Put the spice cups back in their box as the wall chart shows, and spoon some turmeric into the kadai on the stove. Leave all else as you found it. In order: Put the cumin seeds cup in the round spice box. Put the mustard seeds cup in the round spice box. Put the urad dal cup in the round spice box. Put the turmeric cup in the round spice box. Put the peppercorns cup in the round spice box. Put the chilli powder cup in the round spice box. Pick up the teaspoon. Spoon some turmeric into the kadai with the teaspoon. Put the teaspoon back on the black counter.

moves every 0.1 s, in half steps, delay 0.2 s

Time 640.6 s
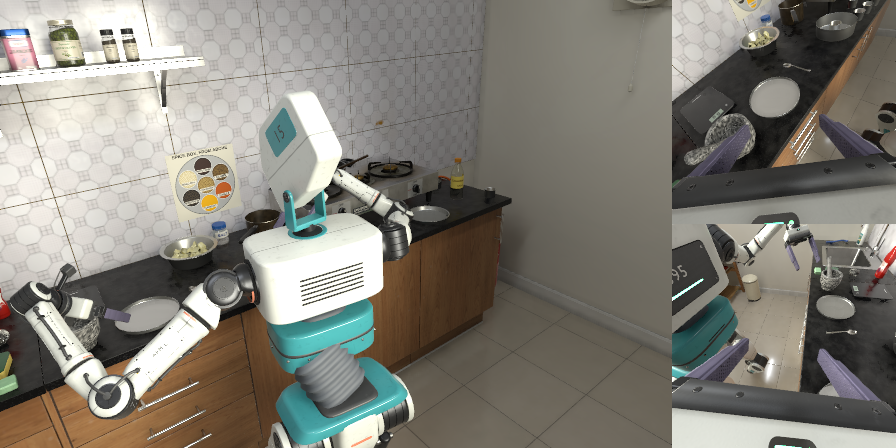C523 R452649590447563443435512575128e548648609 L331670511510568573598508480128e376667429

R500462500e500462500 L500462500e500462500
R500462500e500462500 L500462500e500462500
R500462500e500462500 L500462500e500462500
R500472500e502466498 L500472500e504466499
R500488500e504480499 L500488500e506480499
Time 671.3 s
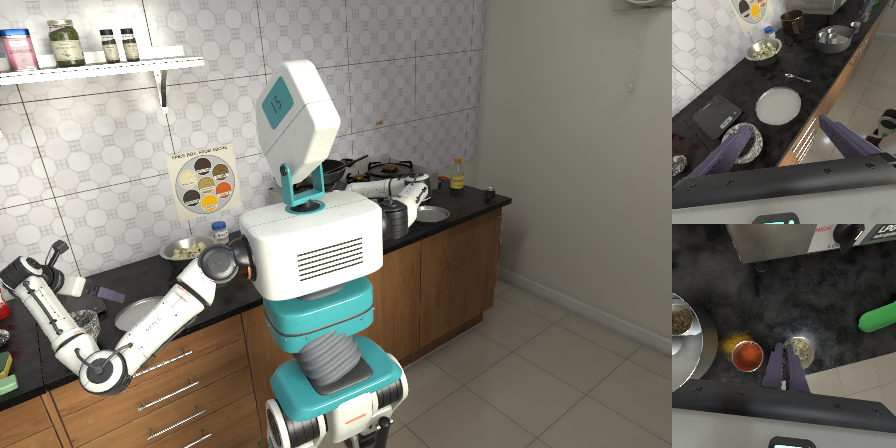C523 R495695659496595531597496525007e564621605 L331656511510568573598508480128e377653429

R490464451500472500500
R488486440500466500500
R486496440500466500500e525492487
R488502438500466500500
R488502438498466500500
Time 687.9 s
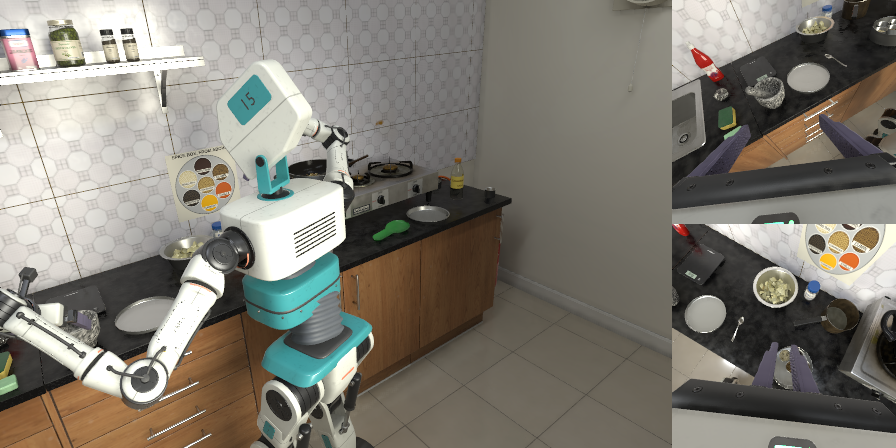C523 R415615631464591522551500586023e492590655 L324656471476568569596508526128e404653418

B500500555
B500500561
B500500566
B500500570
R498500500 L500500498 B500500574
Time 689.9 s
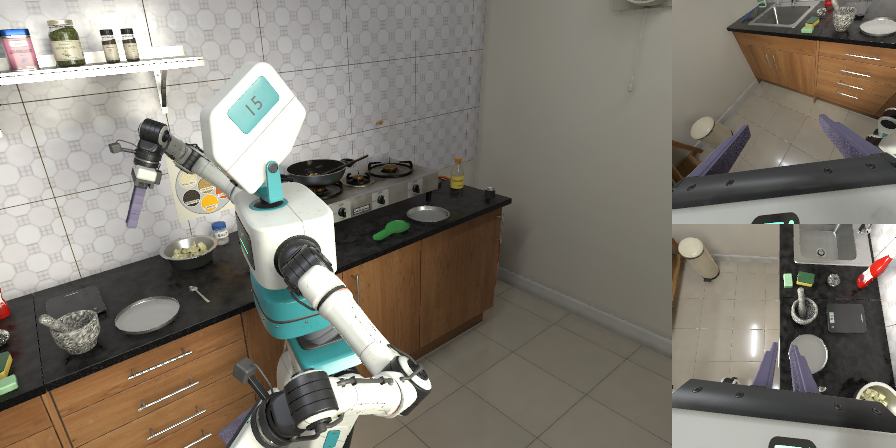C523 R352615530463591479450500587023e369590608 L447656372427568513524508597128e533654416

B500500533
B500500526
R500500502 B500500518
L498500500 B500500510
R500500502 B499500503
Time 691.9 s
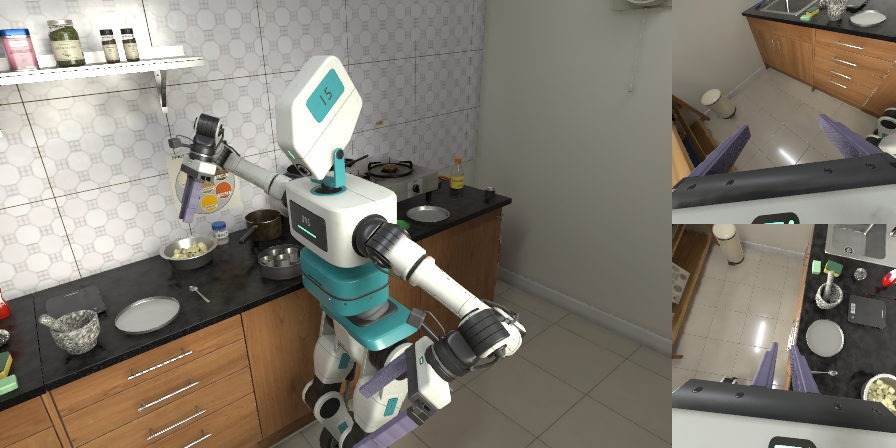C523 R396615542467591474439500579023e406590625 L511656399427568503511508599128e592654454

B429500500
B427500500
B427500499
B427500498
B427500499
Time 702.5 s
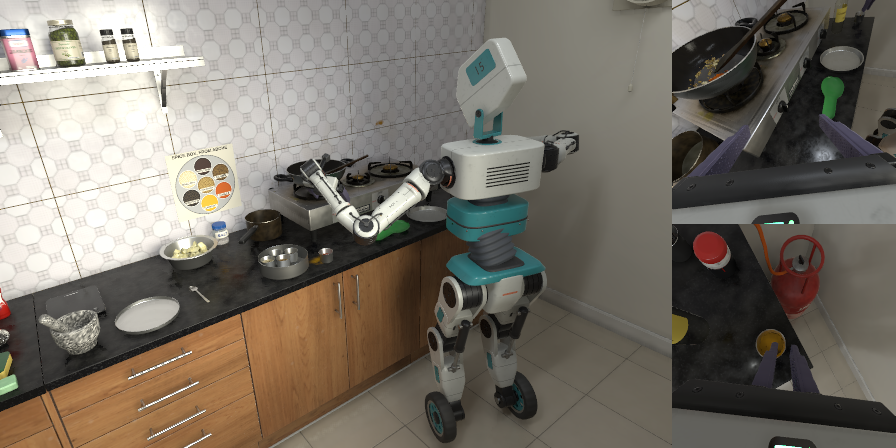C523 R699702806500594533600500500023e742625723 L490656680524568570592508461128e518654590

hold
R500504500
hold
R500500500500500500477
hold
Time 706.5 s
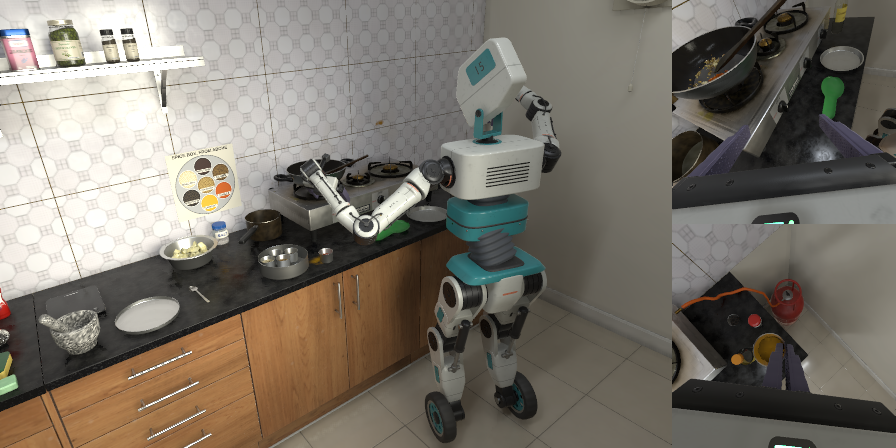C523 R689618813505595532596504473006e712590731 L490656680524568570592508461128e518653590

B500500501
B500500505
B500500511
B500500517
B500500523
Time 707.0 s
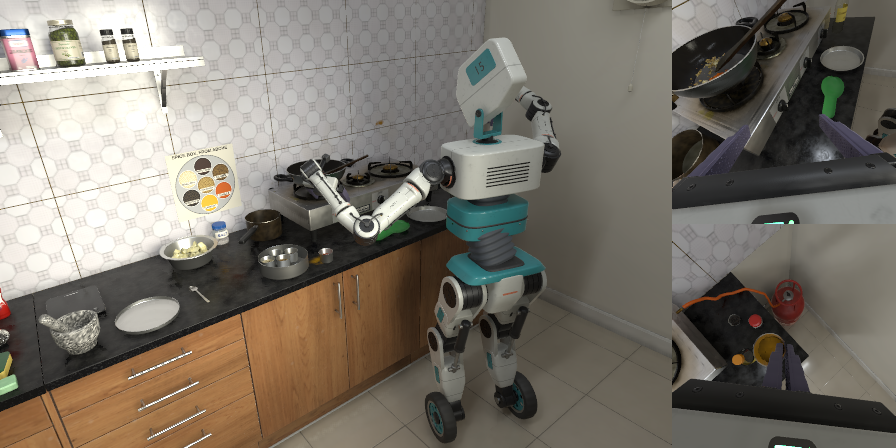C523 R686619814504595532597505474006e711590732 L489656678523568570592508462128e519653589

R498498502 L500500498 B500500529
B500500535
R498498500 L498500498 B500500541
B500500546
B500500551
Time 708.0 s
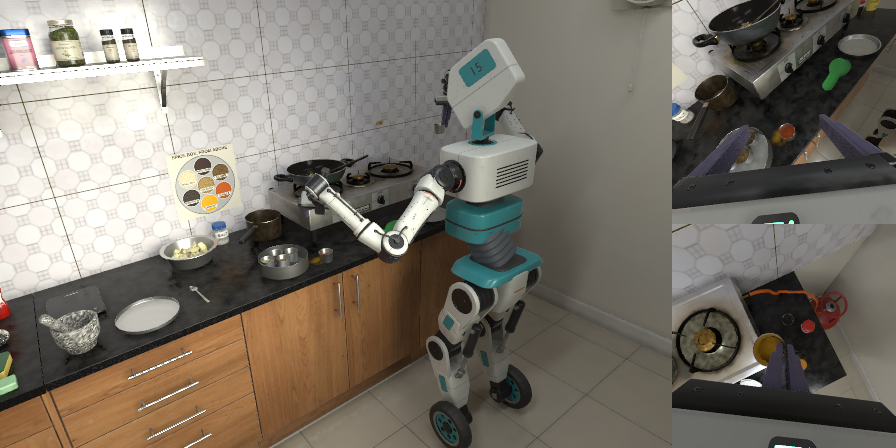C523 R623618819493595531600504508006e673590750 L483656625498568574600508495128e541654552

B500500575
B500500578
R498500500 B500500580
B500500582
B500500583
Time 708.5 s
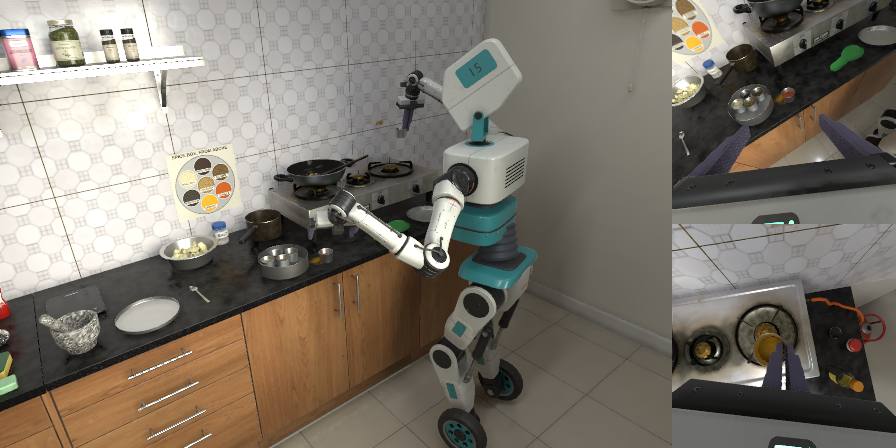C523 R571618807485595528593504536006e639590755 L492656581477568570597508524128e568654527

R500498500 B500500585
B500500585
B500500585
B500500585
B500500585
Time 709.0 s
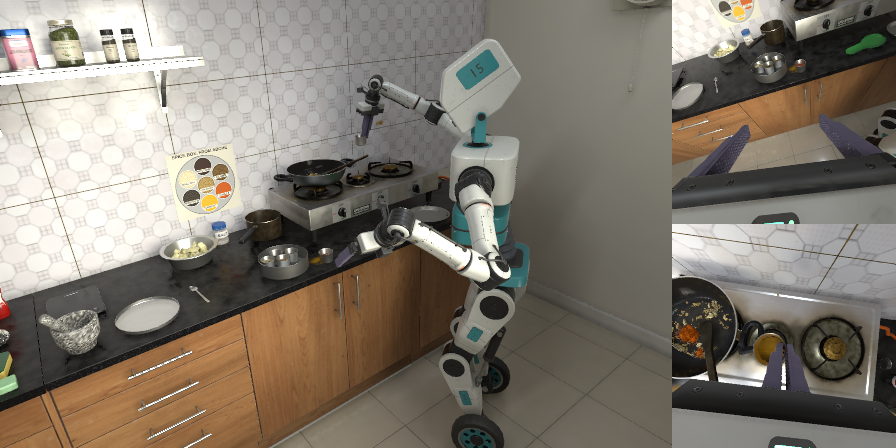C523 R519618776477595522577504563006e600590749 L516656537456568559584508553128e606654510

B500500583
B500500581
B500500579
B500500577
B500500574
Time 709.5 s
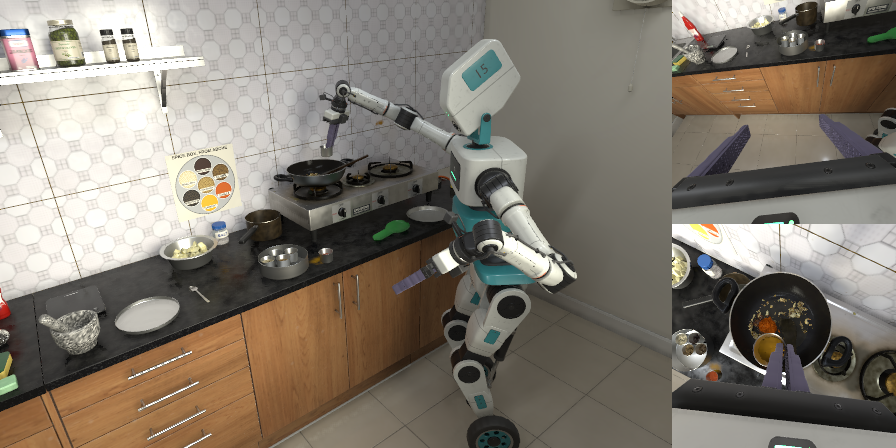C523 R481618733471595514554504584006e566590731 L552656504440568543564508577128e645654506

B500500571
B500500567
B500500563
R502500502 B500500558
B500500554
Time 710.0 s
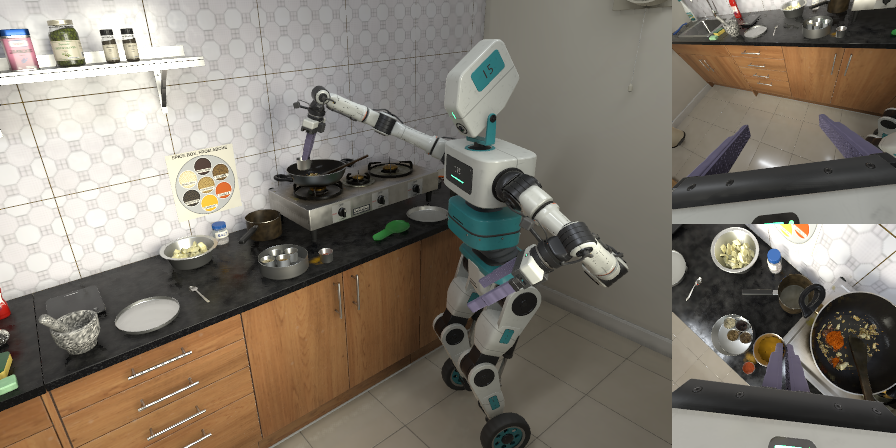C523 R461618688469595506530504595006e543590709 L589656486431568526542508591128e679654512

B500500549
L498500500 B500500544
B500500538
R500500502 L498500502 B500500533
B500500527
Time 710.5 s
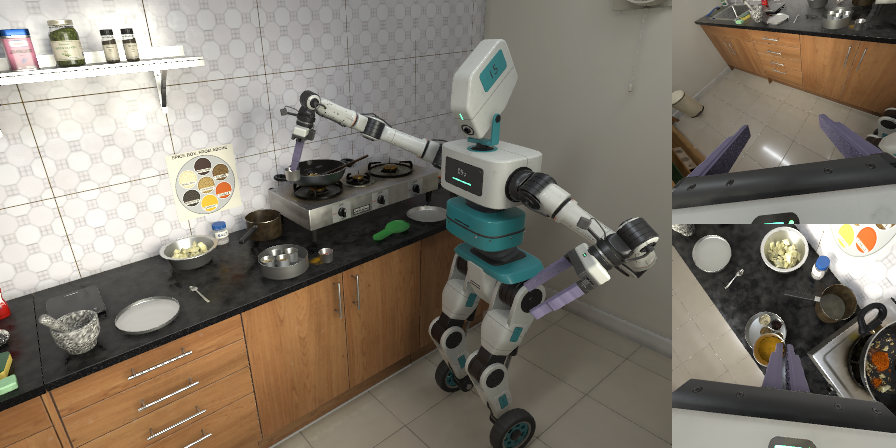C523 R454618655468595500512504599006e532590691 L616656479427568513525508597128e700654521

B500500521
B500500514
R500498502 L498500500 B500500508
hold
R500500502
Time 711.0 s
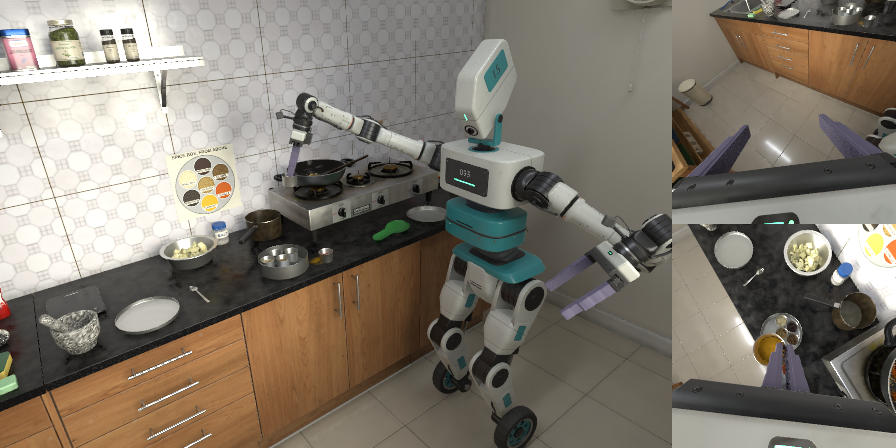C523 R453618642468595498505504600007e528590684 L627656478427568508518508598128e707654526

hold
hold
hold
R500510498500502500500
R499524496
R497544495500504500500
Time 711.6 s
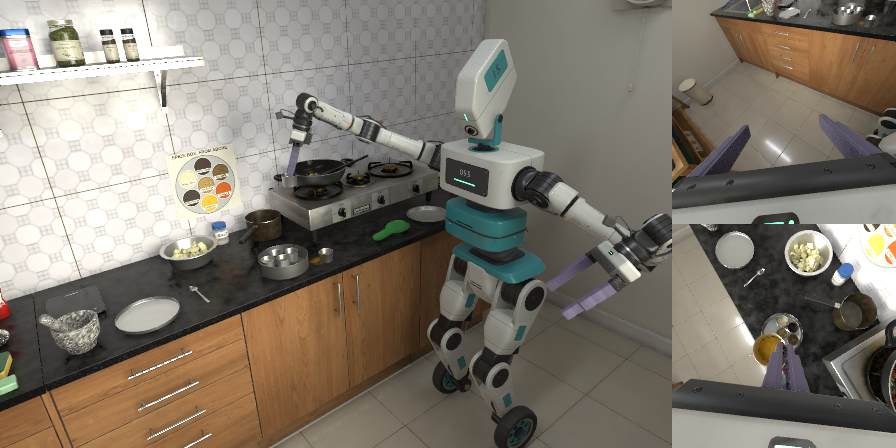C523 R453619643468595497505504600007e528590684 L627656478427568508518508598128e707653526

R496562491500508500500
R494580489498510500500
R493594484498512500500
R493602484500514500500
R493604484500514500500
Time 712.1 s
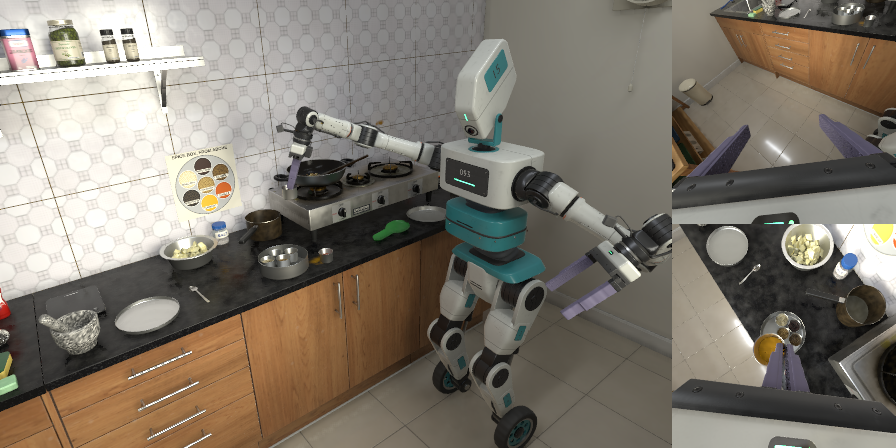C523 R452635640468595499512505599006e525599688 L627656478427568508518508598128e707653526

R495604485498512500500
R495602485498512500500
R495602485500512500500
R493598482500512500500
R495586487500510500500
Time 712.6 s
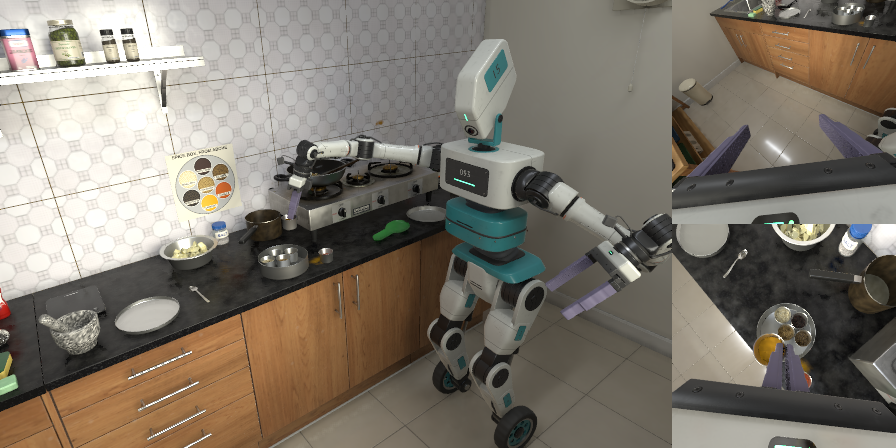C523 R450663636468595503525505597006e522612688 L627656478427568508518508598128e707653526

R496570491500508500500
R498548491498506502500
R499530494498504500500
R498514498500502500500
R500504500
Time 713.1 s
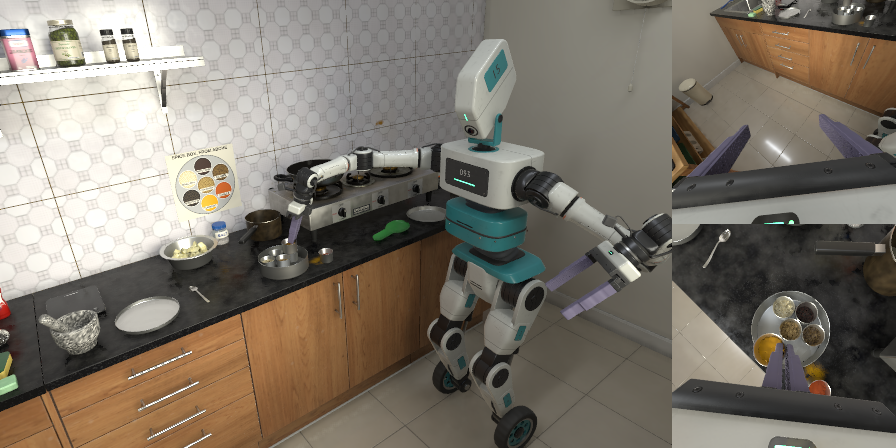C523 R449682633469595505532505594006e521619684 L626656478427568508518508598128e707653526

hold
hold
hold
hold
R498508500
R498518500
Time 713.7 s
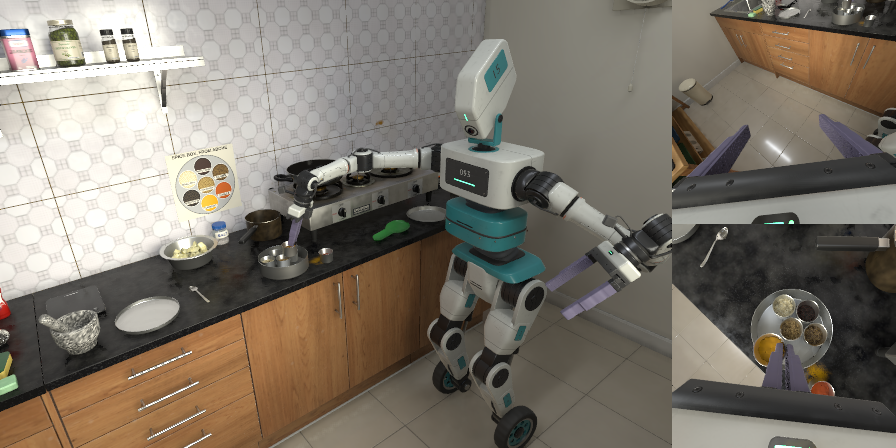C523 R449684633469595506533505594007e521619684 L627656478427568508518508598128e707653526

R500534500
R500546498
R500554498
R500552500
R500548500
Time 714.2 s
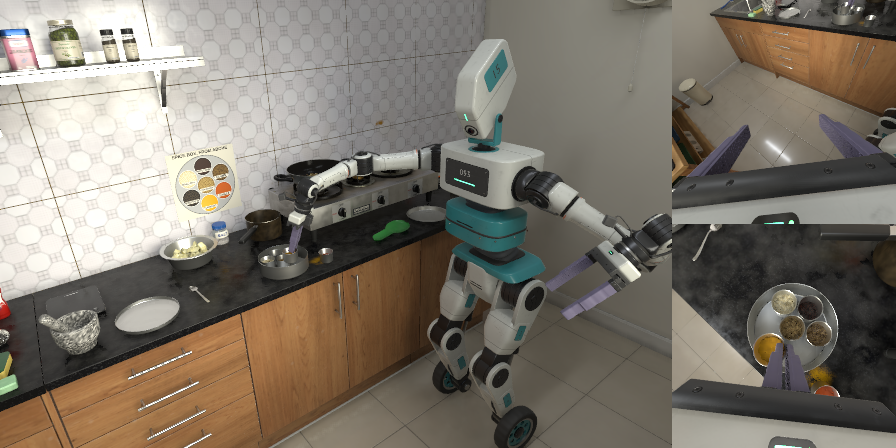C523 R449693633469595506533505594006e521624683 L627656478427568508518508598128e707653526

R500542500
R500532500
R500522500
hold
hold
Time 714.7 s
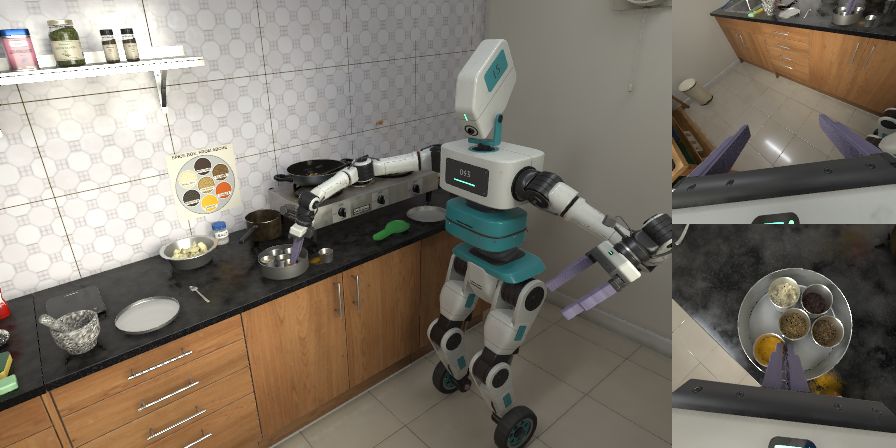C523 R449704633469595506533505594006e522629682 L627656478427568508518508598128e707653526

hold
hold
hold
R500500500500500500510
R500500500500500500507
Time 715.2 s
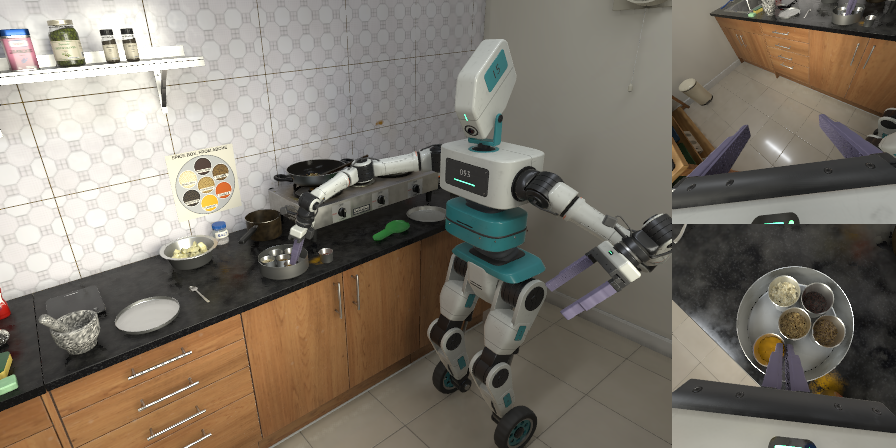C523 R449704633469595506533505594007e522629682 L627656478427568508518508598128e707653526

hold
hold
hold
R502492500
R506480499
R513462498
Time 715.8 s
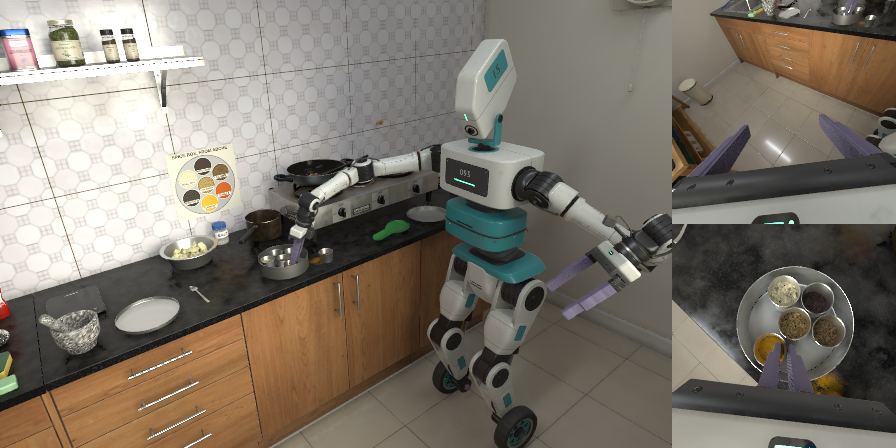C523 R449703633469595506533505594014e522628682 L627656478427568508518508598128e707653526

R519444498500500500510
R520424504500498500500
R519410516e501452533 Le500500500
R513408535500494498500
R506412550500490498500
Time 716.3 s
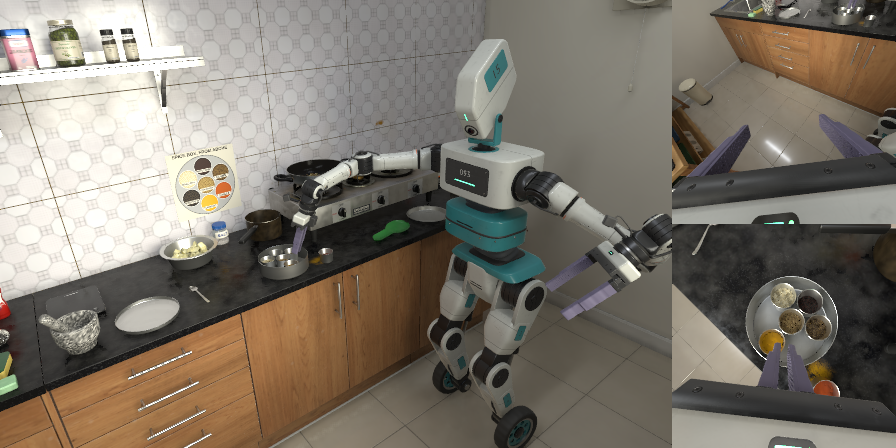C523 R453686634468595505532505595014e522620689 L627656478427568508518508598128e707653526

R502416560500490498500
R499418563502490498500
R497420563502488498500
R497420563502488498500
R497420565502490498500
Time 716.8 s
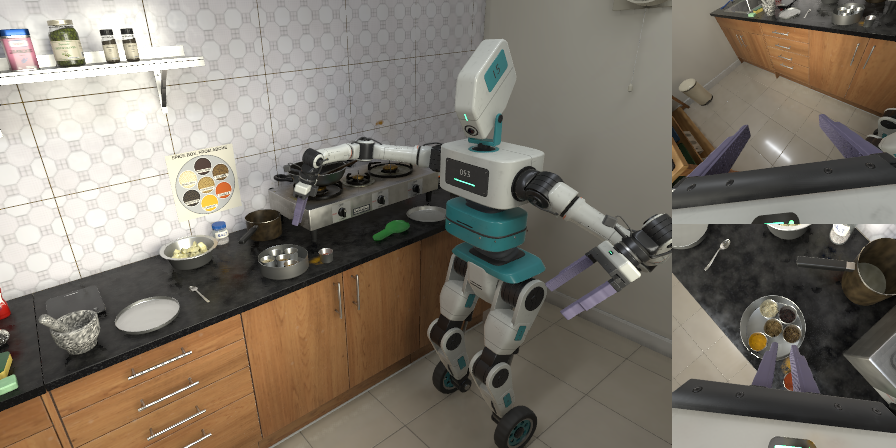C523 R454663649468595503522505597024e525611702 L627656478427568508518508598128e707653526

R497418563500490498500
R499418563500490498500
R499418565502490498500
R497420563502490498500
R498422561502490498500
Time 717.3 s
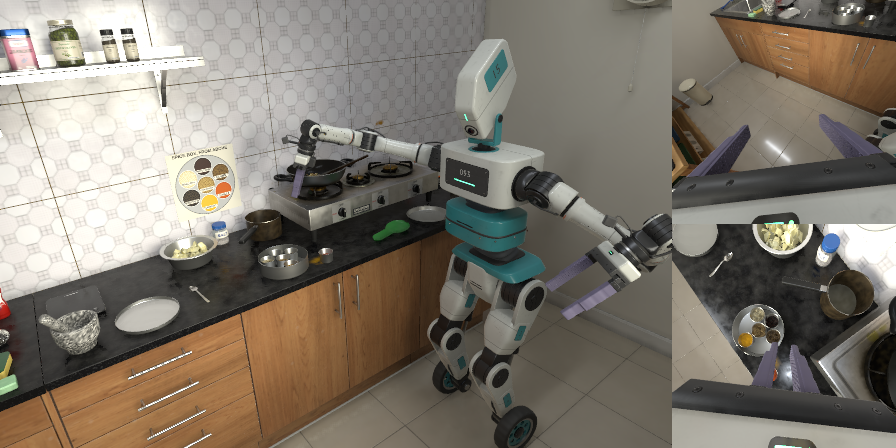C523 R453640667469595500512504599024e529604710 L627656478427568508518508598128e707653526

R497432553502490500500
R497444542502492500500
R498460532
R500474520502498500500
R500488510500498500500
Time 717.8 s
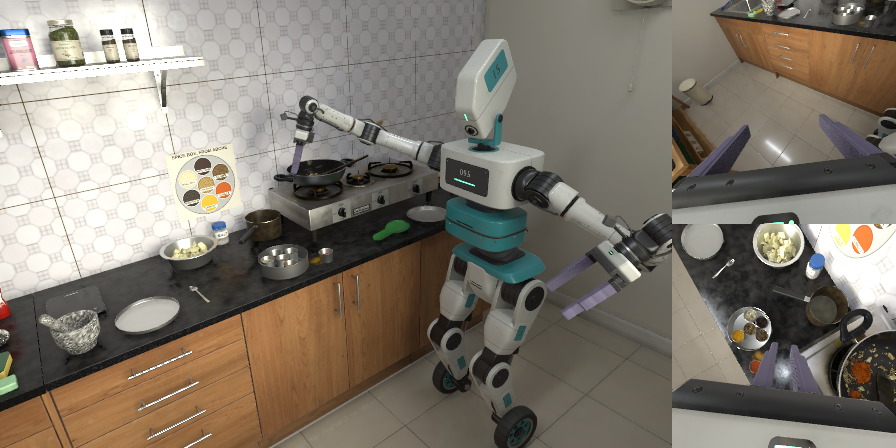C523 R453624680470595499505503600024e531597710 L627656478427568508518508598128e707653526

hold
hold
hold
B500500498
B500500492
B500500484
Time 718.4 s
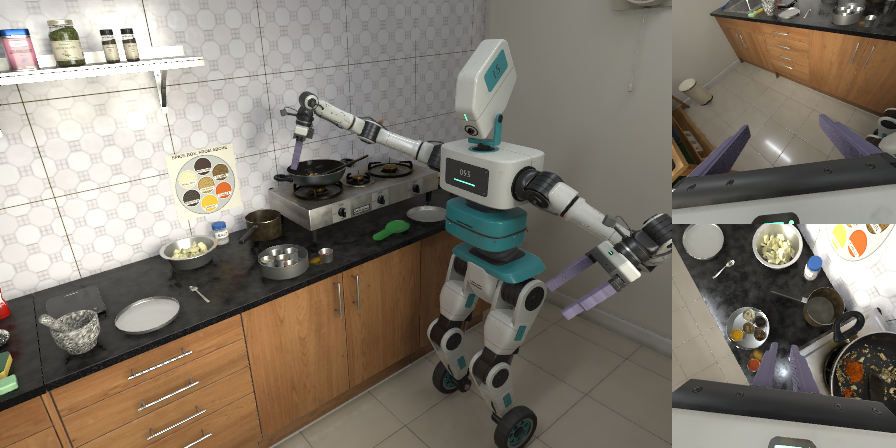C523 R453622681470595498504503600024e531597710 L626656478427568508518508598128e707653526

B500500474
R500500502 L498500502 B500500465
B500500457
R502500502 B500500450
R502500502 B500500442
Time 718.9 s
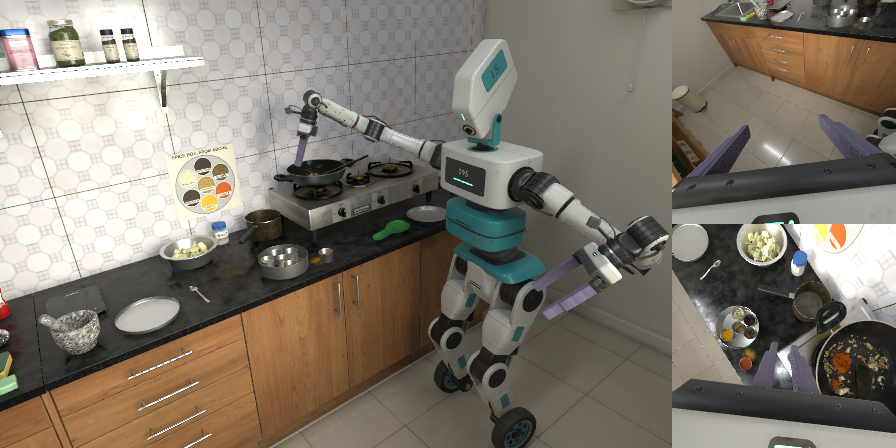C523 R458622698470595501513503599024e540597721 L612656480428568514527508596128e695653519

L498500500 B500500436
R500500502 B500500431
B500500426
B500500423
B500500420
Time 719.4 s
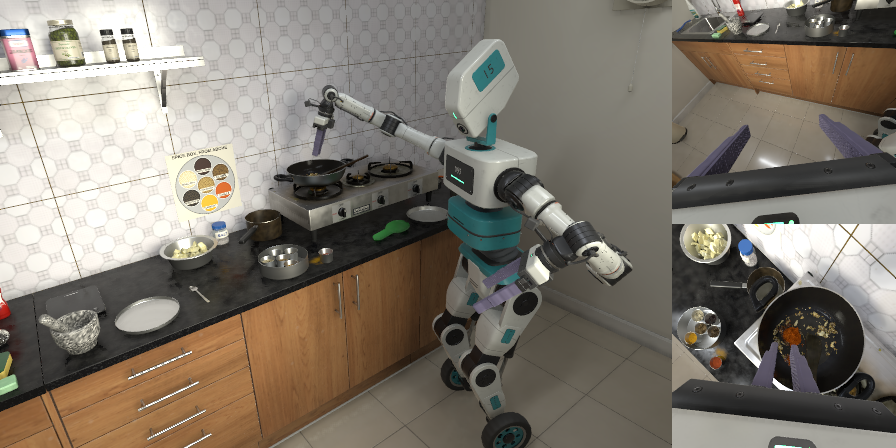C523 R478622739471595508536503593024e565597743 L576656491433568531549508587128e665653508

R502500500 B500500419
B500500419
B500500420
R500500500 B500500421
B500500424
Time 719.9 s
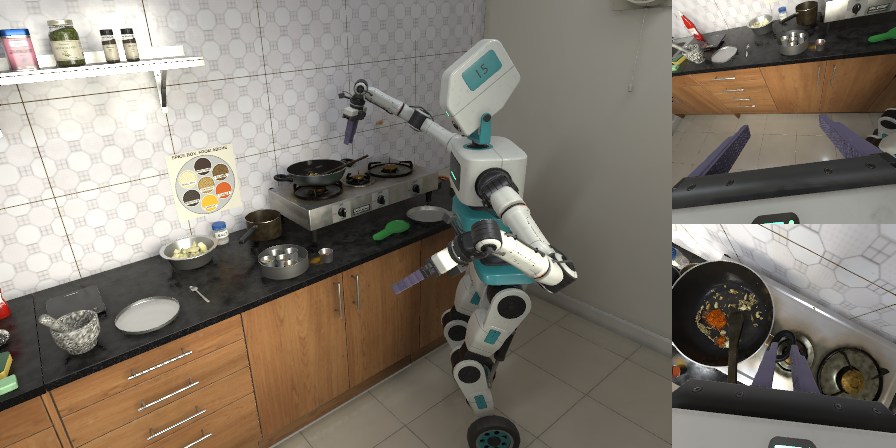C523 R518622782475595516562503578024e602597760 L536656516446568550573508568128e626653506

B500500428
B500500432
B500500438
R498500500 B500500445
B500500453
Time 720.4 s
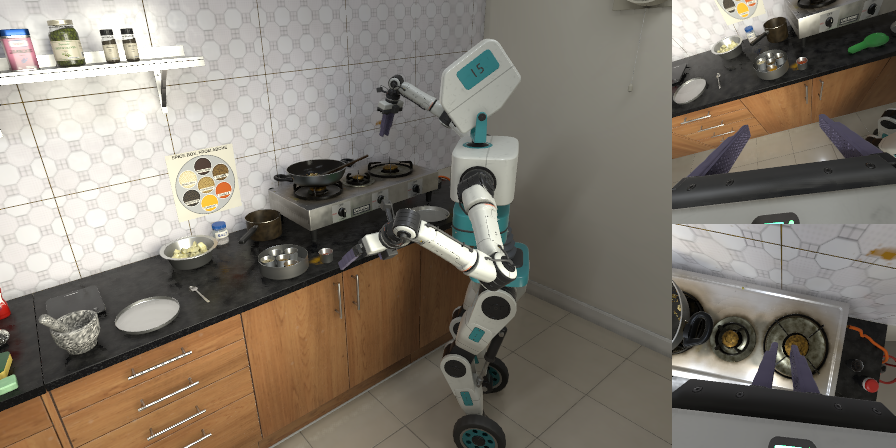C523 R563622810480595523581503558024e637597766 L508656548462568563588508546128e593653514

L500500498 B500500461
B500500469
R498500498 B500500477
L500500498 B500500487
R496500499 L501500496
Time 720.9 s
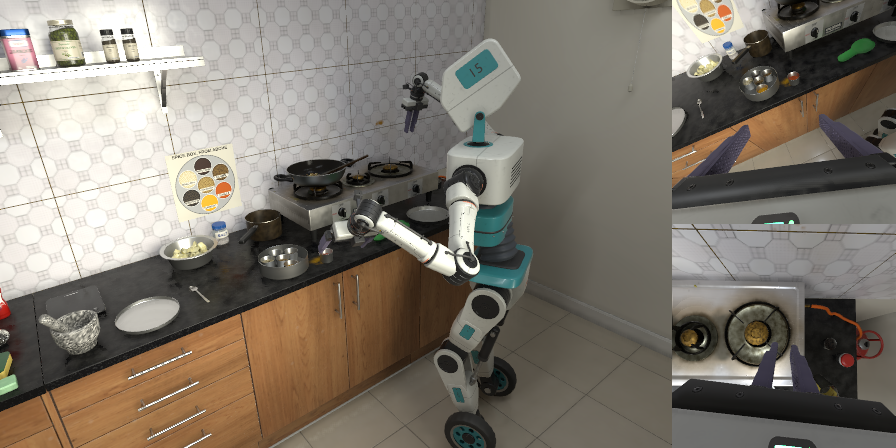C523 R591622820484595525589503545024e655597765 L497656569471568568594508532128e577653522

hold
hold
hold
R505510503500498500500
R513522509
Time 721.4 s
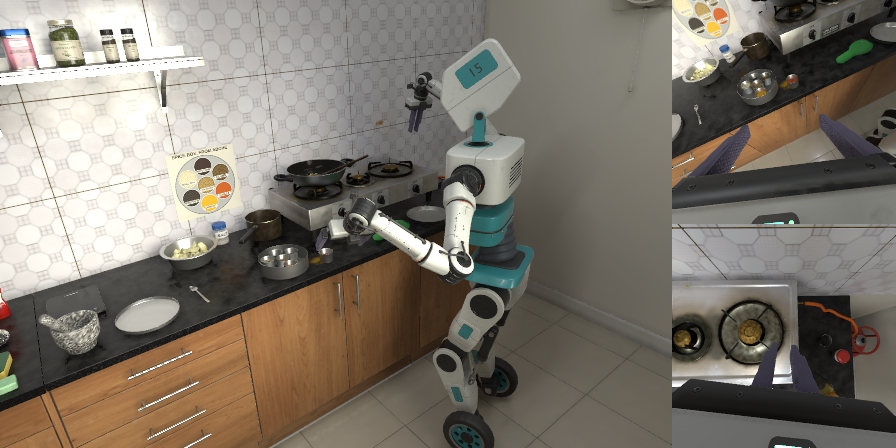C523 R593622820484595526590503544024e655597764 L496656571472568568595508531128e576653522

R523538515500496500500
R531554521500492500500
R540570526500490498500
R547582532498488498500
R550588533498486500500
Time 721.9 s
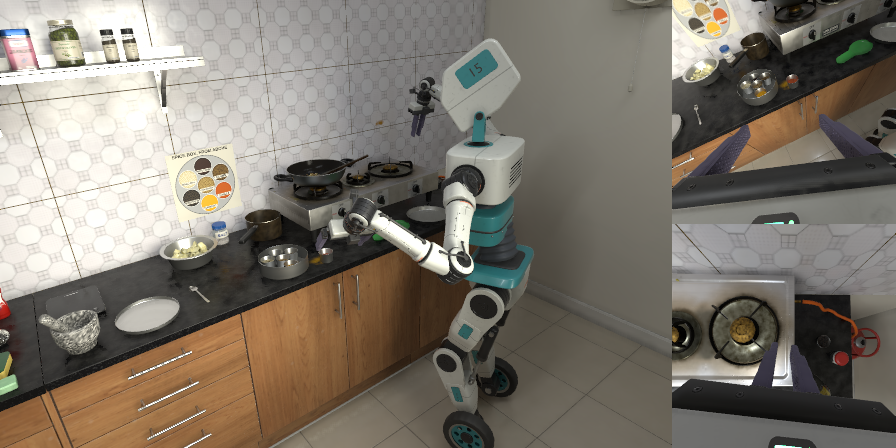C523 R598632824484595525588502548024e664604767 L496656571472568568595508531128e576653522

R552588533500486500500
R552588533500488498500
R550588533500488498500
R550588535500488500500
R552588533500488500500
